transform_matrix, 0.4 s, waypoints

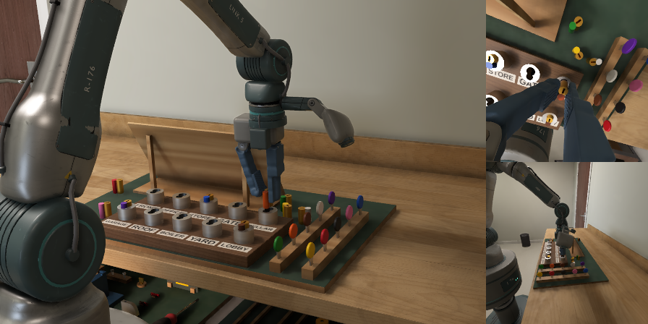R 509 93 89, 1 -1 -100, 41 -91 1, 14. Camera -228 -723 498, 61 74 -30, 76 -65 -5
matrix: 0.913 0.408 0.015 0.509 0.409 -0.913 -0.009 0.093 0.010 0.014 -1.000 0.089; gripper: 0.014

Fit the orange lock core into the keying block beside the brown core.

matrix: 0.910 0.415 0.016 0.509 0.415 -0.910 -0.008 0.092 0.011 0.014 -1.000 0.076; gripper: 0.000
